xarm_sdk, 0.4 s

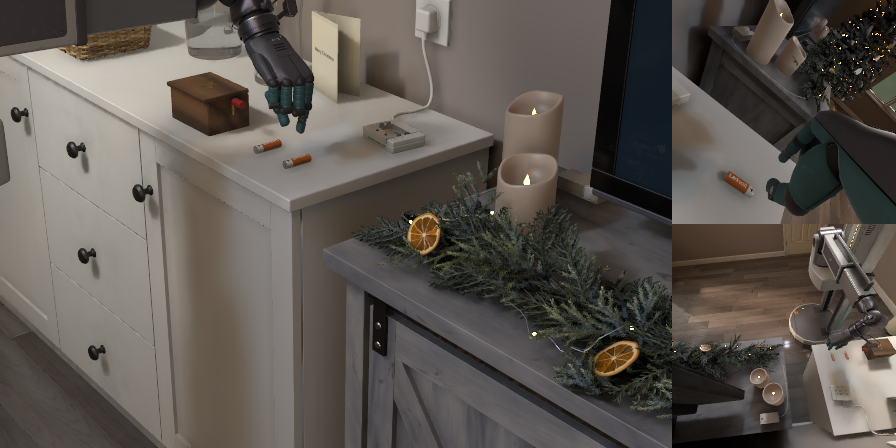R 154 662 83, 1 0 -100, 100 0 1, 9, tips 15 28 122, 15 67 123, 7 36 86, -9 31 78, -18 32 70. Camera 1460 -315 698, -70 57 -44, 63 78 1
arm.set_servo_cartesian([154.3, 661.6, 83.4, 179.7, 0.3, 90.3])
arm.set_gripper_position(80)
arm.move_thumb(15.2, 28.1, 122.2)
arm.move_index(15.4, 67.1, 122.7)
arm.move_middle(6.5, 36.5, 86.3)
arm.move_ring(-8.8, 31.3, 77.9)
arm.move_little(-18.1, 31.9, 70.3)

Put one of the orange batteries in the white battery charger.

arm.set_servo_cartesian([140.8, 671.3, 47.8, 180.0, 0.1, 90.4])
arm.set_gripper_position(75)
arm.move_thumb(15.2, 28.4, 122.1)
arm.move_index(15.4, 67.2, 122.6)
arm.move_ring(-8.9, 31.2, 77.4)
arm.move_little(-17.3, 32.1, 70.6)
